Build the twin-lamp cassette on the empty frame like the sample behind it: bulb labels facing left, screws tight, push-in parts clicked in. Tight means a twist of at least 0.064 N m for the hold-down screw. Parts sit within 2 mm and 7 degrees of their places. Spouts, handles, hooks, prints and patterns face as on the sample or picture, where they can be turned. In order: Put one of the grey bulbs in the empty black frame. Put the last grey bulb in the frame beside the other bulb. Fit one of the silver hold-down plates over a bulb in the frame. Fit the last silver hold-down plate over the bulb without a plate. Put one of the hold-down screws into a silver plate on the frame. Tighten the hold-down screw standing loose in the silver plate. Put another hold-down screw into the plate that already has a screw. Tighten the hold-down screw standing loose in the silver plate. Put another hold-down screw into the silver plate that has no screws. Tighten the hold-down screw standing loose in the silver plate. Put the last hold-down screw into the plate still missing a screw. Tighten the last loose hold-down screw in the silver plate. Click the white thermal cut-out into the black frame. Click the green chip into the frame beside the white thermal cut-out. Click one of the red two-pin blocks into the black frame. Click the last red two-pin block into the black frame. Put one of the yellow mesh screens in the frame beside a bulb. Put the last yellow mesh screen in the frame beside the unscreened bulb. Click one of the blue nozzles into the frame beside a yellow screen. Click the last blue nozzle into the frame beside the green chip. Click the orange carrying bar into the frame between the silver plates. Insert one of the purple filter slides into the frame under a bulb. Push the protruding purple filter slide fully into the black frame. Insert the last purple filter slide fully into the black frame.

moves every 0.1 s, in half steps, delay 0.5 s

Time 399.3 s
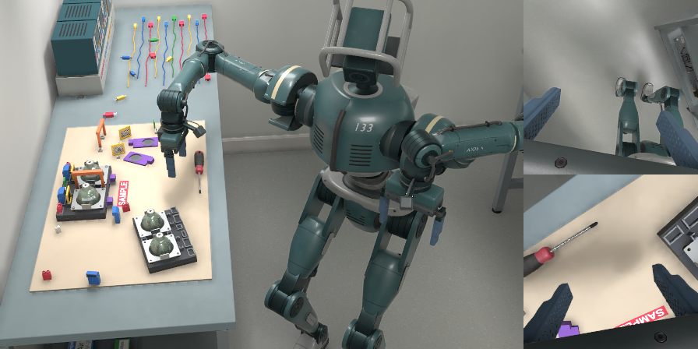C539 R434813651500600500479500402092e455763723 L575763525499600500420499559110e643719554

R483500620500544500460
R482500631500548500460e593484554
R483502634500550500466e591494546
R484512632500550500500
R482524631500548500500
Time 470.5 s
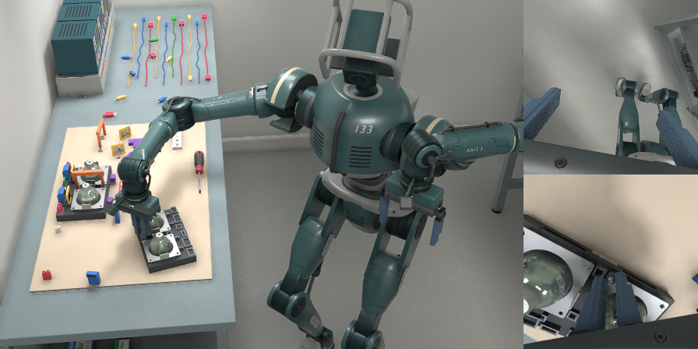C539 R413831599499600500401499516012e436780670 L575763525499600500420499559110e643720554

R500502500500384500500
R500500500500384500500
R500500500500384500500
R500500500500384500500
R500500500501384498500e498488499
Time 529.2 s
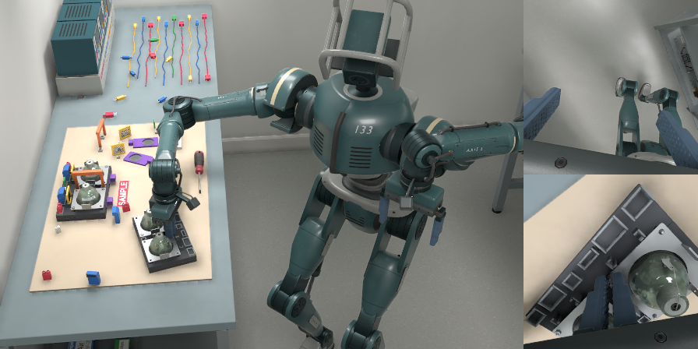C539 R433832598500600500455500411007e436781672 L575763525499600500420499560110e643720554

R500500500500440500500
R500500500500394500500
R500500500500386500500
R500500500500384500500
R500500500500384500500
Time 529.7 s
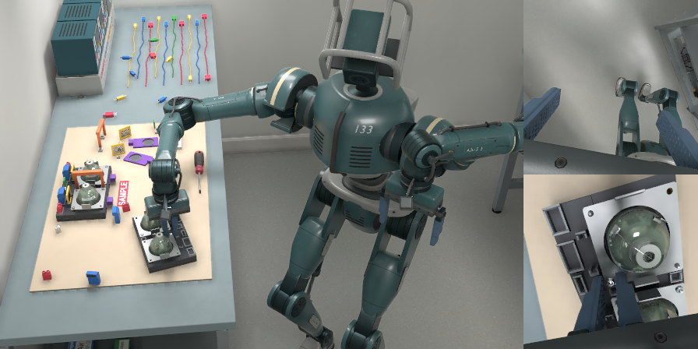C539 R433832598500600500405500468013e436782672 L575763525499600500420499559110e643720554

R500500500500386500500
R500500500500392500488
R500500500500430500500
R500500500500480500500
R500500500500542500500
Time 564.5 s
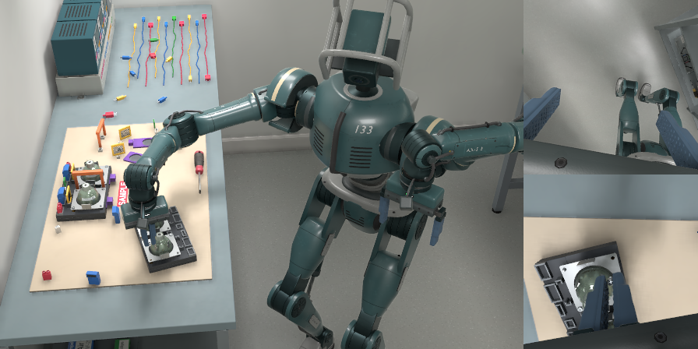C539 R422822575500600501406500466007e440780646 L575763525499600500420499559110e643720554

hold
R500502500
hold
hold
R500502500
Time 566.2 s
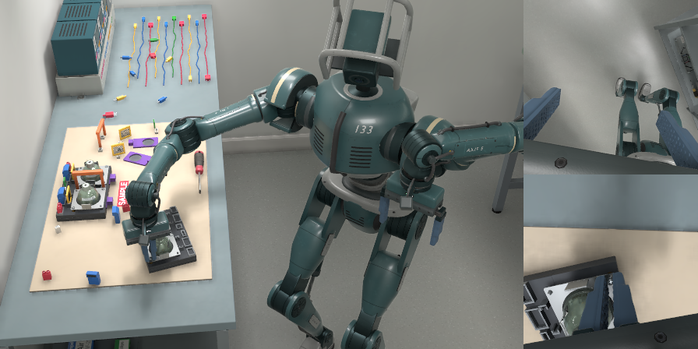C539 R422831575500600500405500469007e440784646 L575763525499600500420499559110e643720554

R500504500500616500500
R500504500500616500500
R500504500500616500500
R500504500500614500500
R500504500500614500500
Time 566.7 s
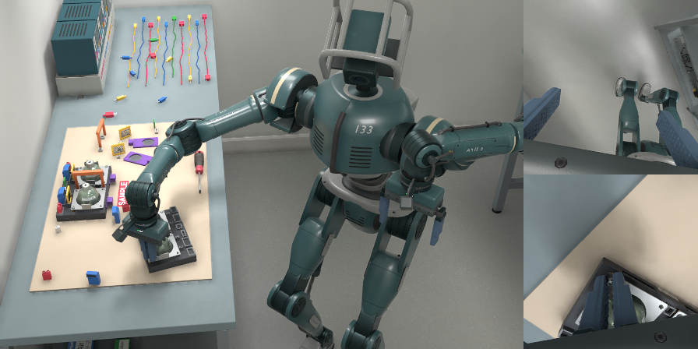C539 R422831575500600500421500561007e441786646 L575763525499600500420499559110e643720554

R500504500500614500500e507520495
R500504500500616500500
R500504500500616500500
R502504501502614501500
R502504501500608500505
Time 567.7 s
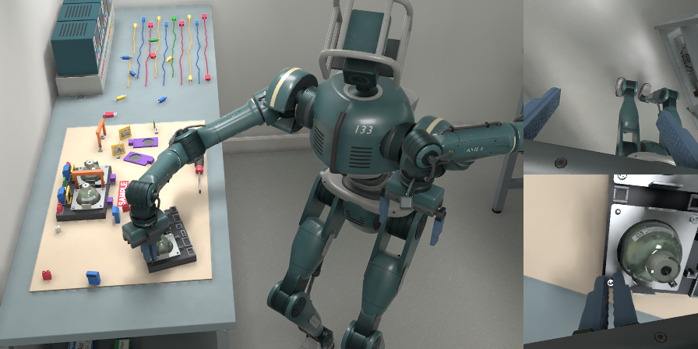C539 R422831575499600500589501545009e443792644 L575763525499600500420499559110e643720554

hold
hold
R498500499
R498500499500492500500
R498500499500454500500
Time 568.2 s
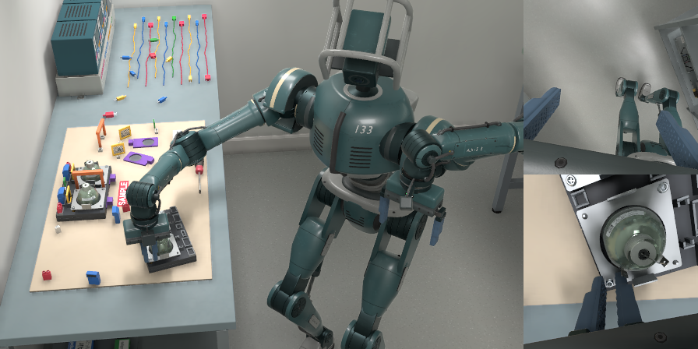C539 R422832575499600500597501525012e444793644 L575763525499600500420499559110e643720554

R499500502500412500500
R499500502500390500500
R500498500500386500500
R501500498500384500500
R498500499500386500500
R500500500500386500500
R500500500500386500500
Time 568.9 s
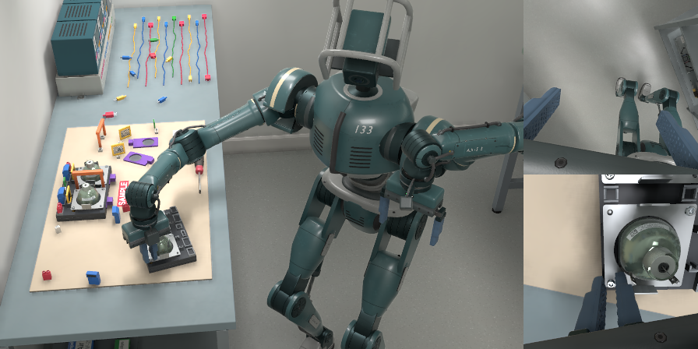C539 R421832575499600499573501569012e443791645 L575763525499600500420499559110e643720554

R500500500500386500500
R500500500500384500500
R500500500500384500500
R500498500500384500500
R500498500500386500500
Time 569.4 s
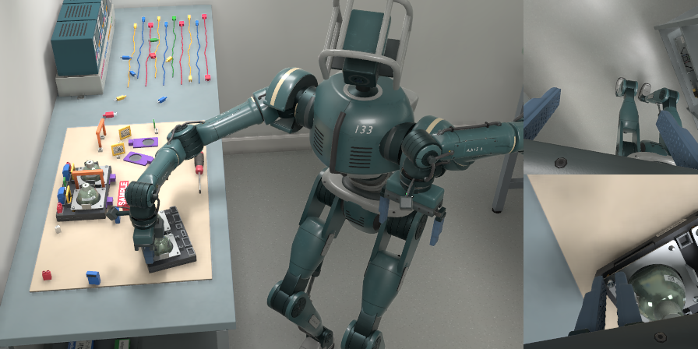C539 R421832575500600500470500595012e441788646 L575763525499600500420499559110e643720554

R500500500500386500500
R500500500500386500500
R500500500500386500500
R500500500500386500500
R500500500500384500500
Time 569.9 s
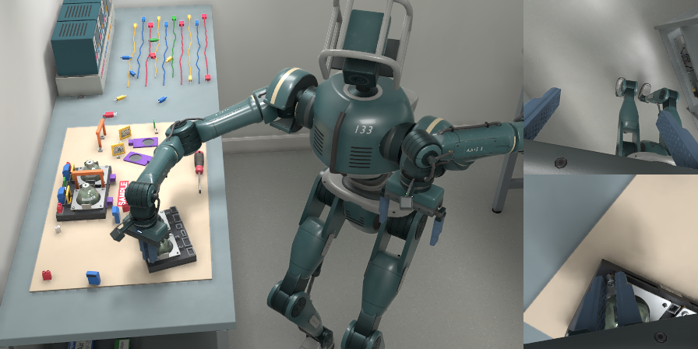C539 R422832575500600500406500533012e441785646 L575763525499600500420499559110e643720554

R498500499500384500500
R498500499500386500500
R500500500500386500500
R502500501500386500500
R500500500500384500500
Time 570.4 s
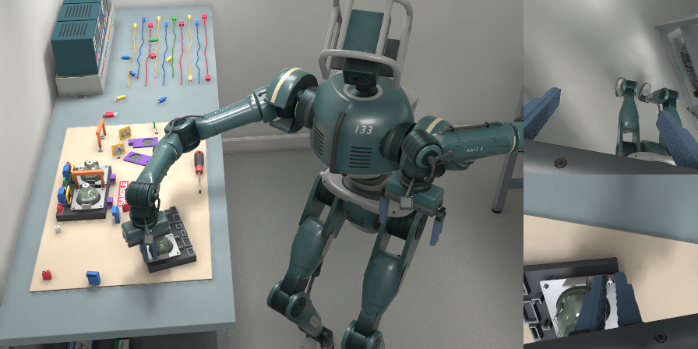C539 R422832575500600500429500429012e440782647 L575763525499600500420499559110e643720554

R497500501500384500500
R499500502500386500500
R500500500500394500500
R500502500502432501500
R500502500502472501500
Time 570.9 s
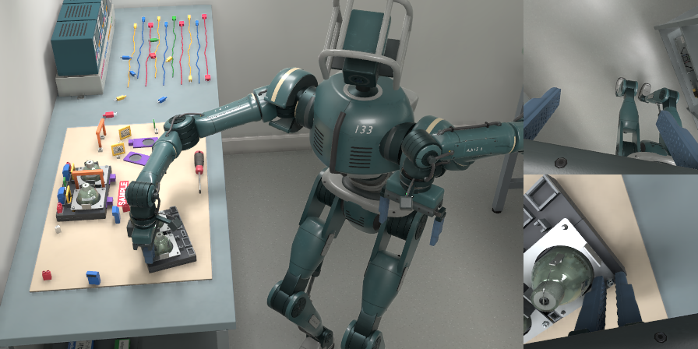C539 R422832575500600499514499401012e439781647 L575763525499600500420499559110e643720554

R500502500
R500502500
hold
hold
hold
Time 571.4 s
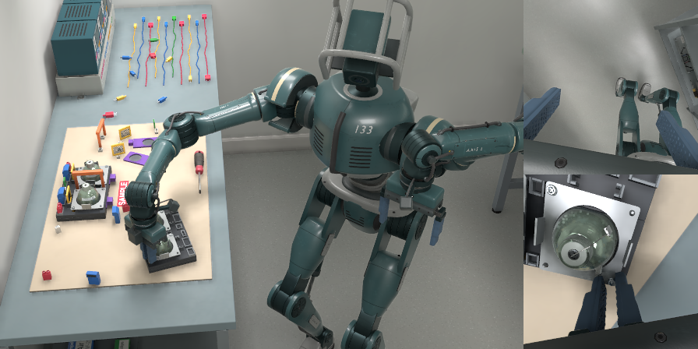C539 R421832575500600500575500434012e439780647 L575763525499600500420499559110e643720554

hold
R500502500
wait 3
R500498500
R500494500500500500488
R500492500
R500496500498508499500
R500496500498546499500
R500496500500586500500
R500498500500608500500
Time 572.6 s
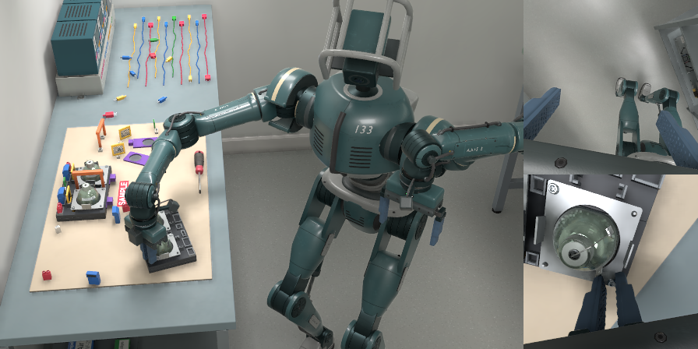C539 R421832575500600500575500434012e439780647 L575763525499600500420499559110e643720554

R500498500500614500500
R500496500500614500500e503512499
R500496500500614500500
R501498498500614500500
R501498498500614500500
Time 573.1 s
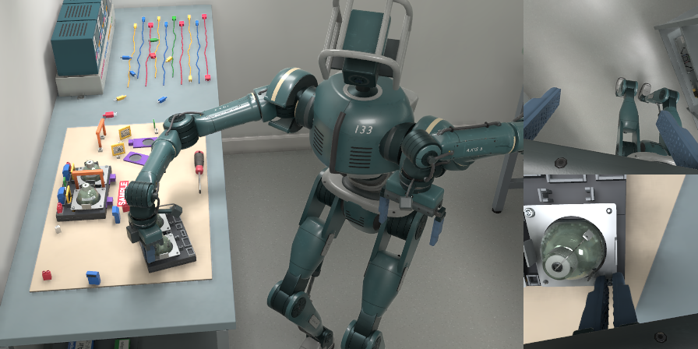C539 R421832575500600500524500403007e439780647 L574763525499600500420499559110e643720554

R501496498500614500500
R501496498499616502500
R501496498499616502500
R503498499497614501500
R500498500498614499500
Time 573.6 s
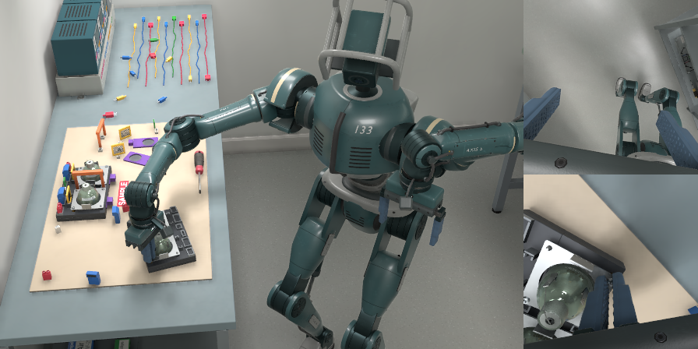C539 R421832575500600500430500428007e440783647 L574763525499600500420499560110e643720554

R500498500500614500500
R500496500500614500500
R502496501500614500500
R500498500500616500500
R500498500500616500500
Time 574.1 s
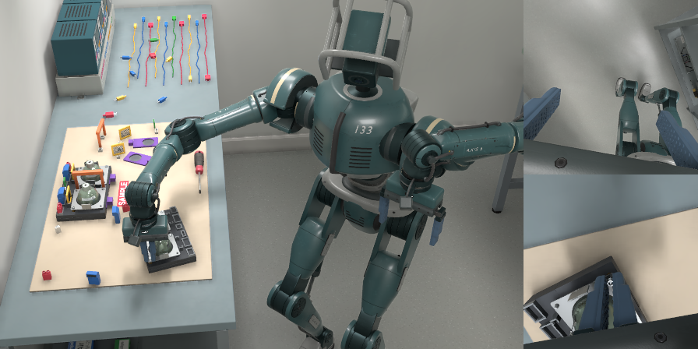C539 R421832575500600499401500512007e440784647 L575763525499600500420499559110e643720554

R500498500500614500500e506516497
R502498501500614500500
R502498501500614500500
R502496501500614500500
R499498502501614498500
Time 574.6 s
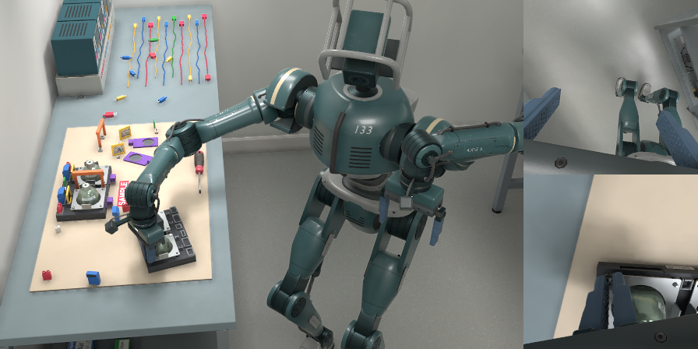C539 R421832574500600499468501595007e441786646 L574763525499600500420499559110e643720554

R501498503501616498500
R501498503501616498500
R502498501500604500510
R500498500500554500505
R500498500500498500500
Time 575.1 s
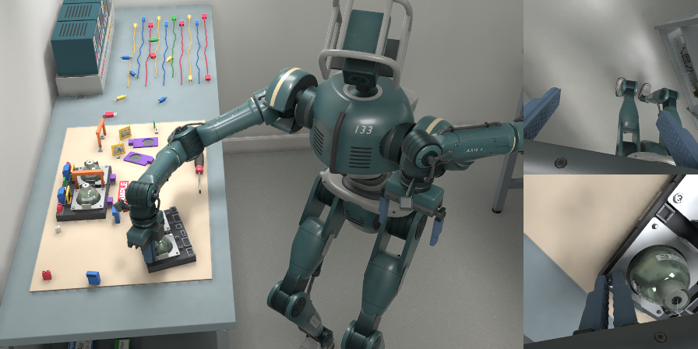C539 R421832574500600499555501583007e442790645 L574763525499600500420499559110e643720554

R500500500501468498500
R500500500500462500500
R500500500500462500500
R500500500500456500500
R500500500500430500500
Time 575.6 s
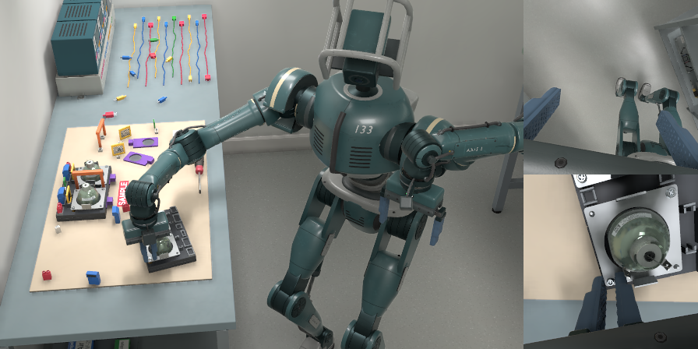C539 R421831575500600499592501539012e443792645 L575763525499600500420499559110e643720554

R500500500500404500500
R500500500500388500500
R500500500500386500500
R500500500499384502500
R500500500499384502500
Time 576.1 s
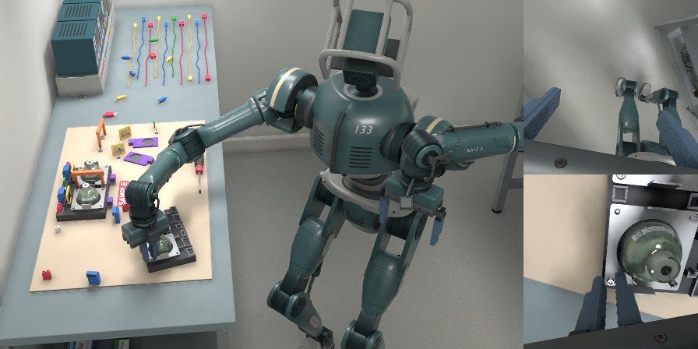C539 R421831575500600499563501578012e443790645 L575763525499600500420499559110e643720554

R500500500500384500500
R500500500500384500500
R498498499500386500500
R500498500500384500500
R500500500500384500500
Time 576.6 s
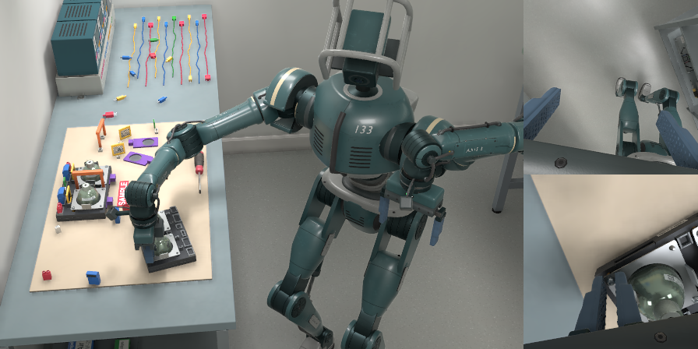C539 R421831575500600499476500597012e441787646 L575763525499600500420499559110e643720554

R500500500500384500500
R500500500500384500500
R499500502500386500500
R500500500500386500500
R500500500500384500500
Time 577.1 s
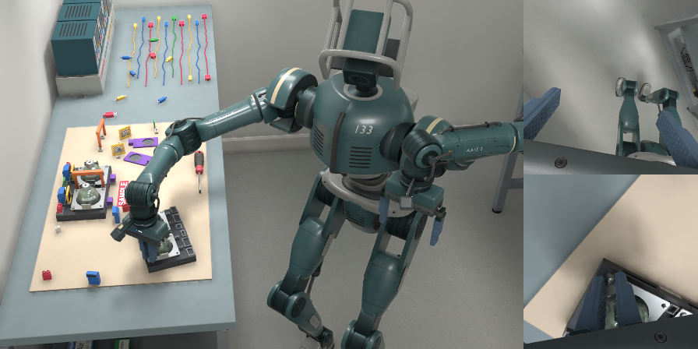C539 R422831575500600500405500530012e440784646 L575763525499600500420499559110e643720554

R500500500500384500500
R500500500500384500500
R500500500500382500500
R500500500500384500500
R500498500500386500500
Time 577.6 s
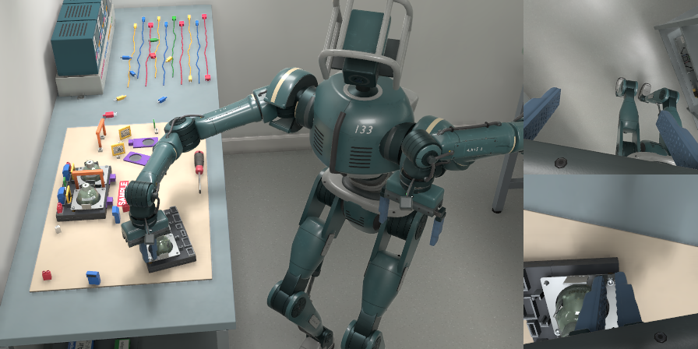C539 R421831575500600500432500426012e440782647 L575763525499600500420499559110e643720554

R500500500500384500500
R500500500500384500500
R500500500500392500500
R500500500500430500500
R498500499500472500500
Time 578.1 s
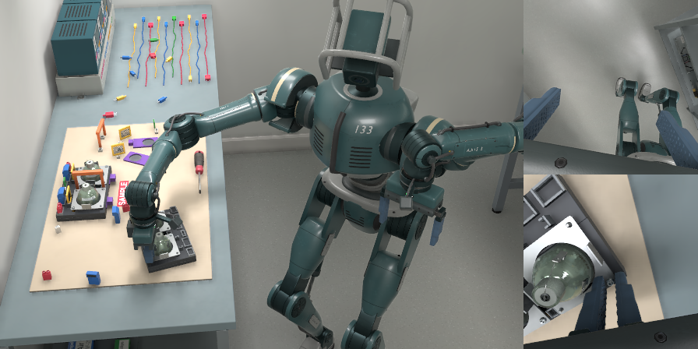C539 R422831575500600500518500402012e439780647 L575763525499600500420499559110e643720554

hold
R500500500
hold
hold
R500502500500500500488
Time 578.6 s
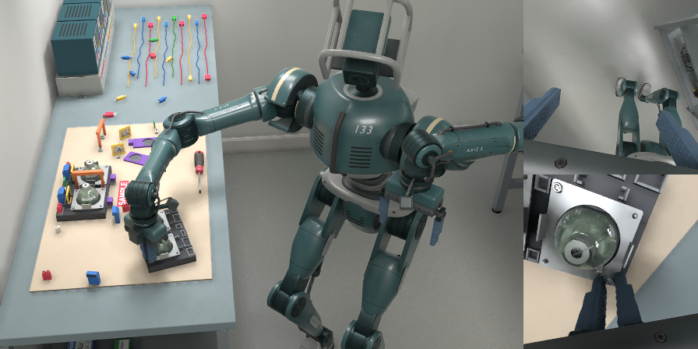C539 R421831574500600499579500439012e439779647 L575763525499600500420499559110e643720554

hold
R500502500500508500500
R500502500500546500500
R500502500500588500500
R500502500500610500500
R500502500500616500500
R500502500500616500500e504516497
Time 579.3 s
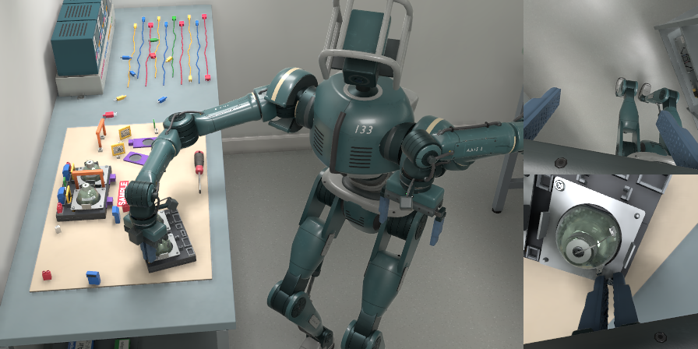C539 R421831575500600499579500439007e439779647 L575763525499600500420499559110e643720554

R500502500500616500500
R500502500500616500500
R500502500500616500500
R501502498498616499500
R501502498498616499500
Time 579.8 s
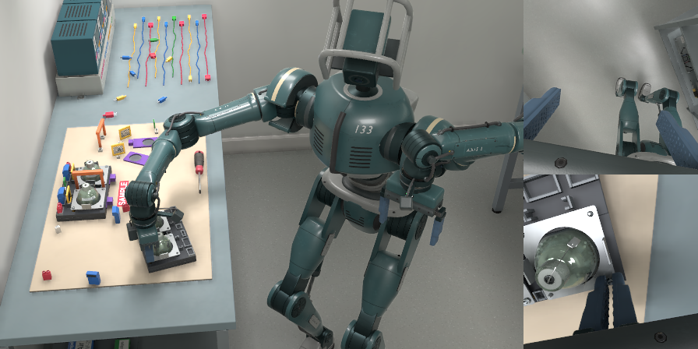C539 R421831575500600500509500400007e440781647 L575763525499600500420499559110e643720554

R501502498500614500500
R501502498500616500500
R501502498498616499500
R501502498498616499500
R501502498500614500500
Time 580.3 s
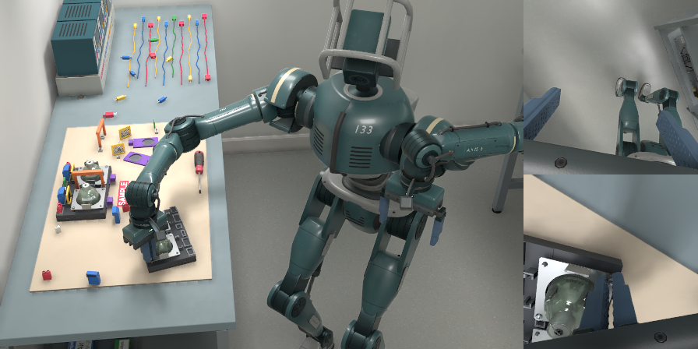C539 R421831575500600500413500450007e440783647 L575763525499600500420499559110e643720554

R501502498500616500500
R501502498500616500500
R500502500500616500500
R500502500500616500500
R500502500500616500500
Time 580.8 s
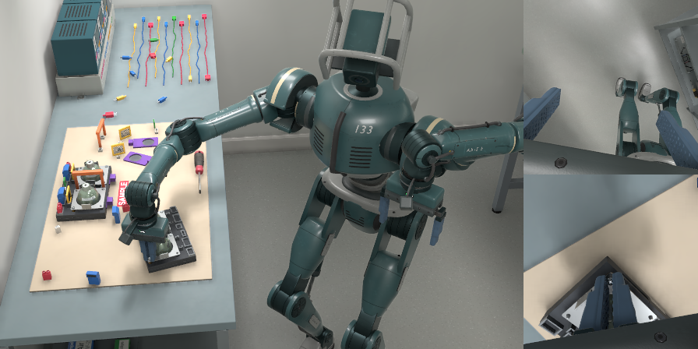C539 R421831575500600500408500539007e441785646 L575763525499600500420499559110e643720554

R500502500500616500500
R500502500500616500500
R500502500500616500500
R500502500500616500500e507518495
R500502500500616500500
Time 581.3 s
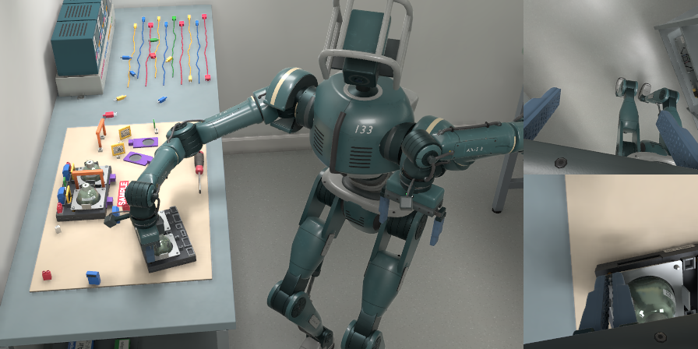C539 R422831575500600500486500599007e442788646 L575763525499600500420499559110e643720554

R500502500500600500510
R500502500500524500506
R500502500500440500500
R498498499500394500500
R500498500500386500500
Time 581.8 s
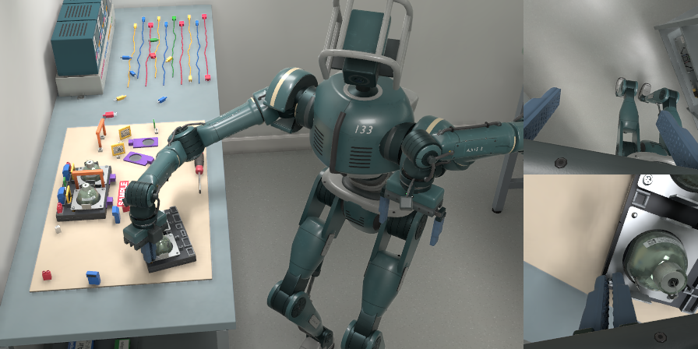C539 R421831575500600500584500554007e443791645 L575763525499600500420499559110e643720554

R500498500500384500500
R500500500500384500500
R500500500500384500500
R500500500500384500500
R500500500500384500500
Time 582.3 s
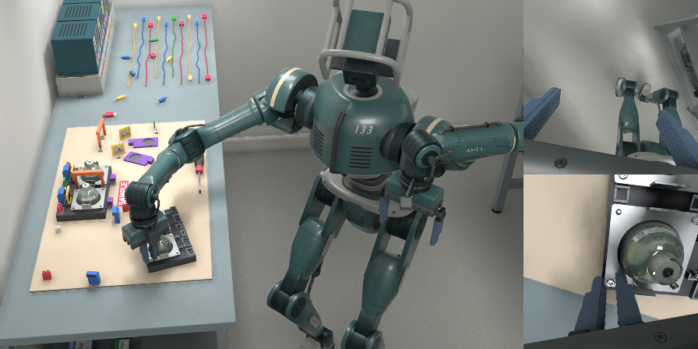C539 R421832575500600500556500583013e442790645 L575763525499600500420499559110e643720554

R500500500500384500500
R498498499500384500500
R500498500500384500500
R499502502500384500500
R500500500500384500500
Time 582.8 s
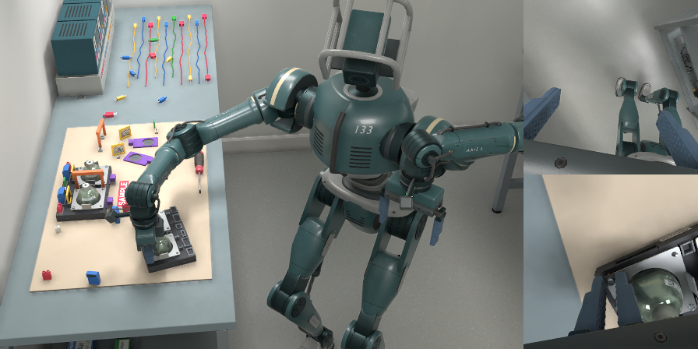C539 R421832575500600500467500595013e441787646 L575763525499600500420499559110e643720554

R500500500500384500500
R500500500500384500500
R500500500500384500500
R500500500500384500500
R500500500500384500500
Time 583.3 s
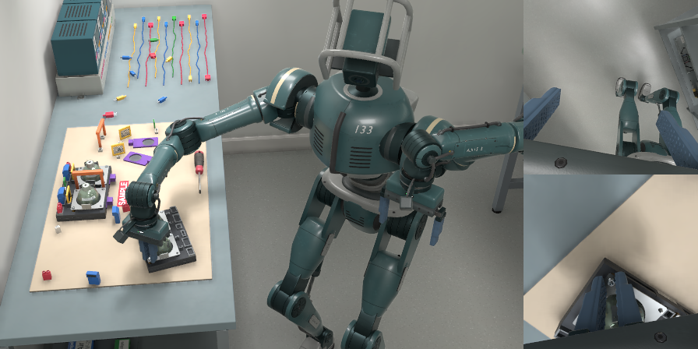C539 R421832575499600500402499520013e440784647 L575763525499600500420499559110e643720554

R500500500500384500500
R500500500500384500500
R498500499500386500500
R498500499502386501500
R500500500502384501500
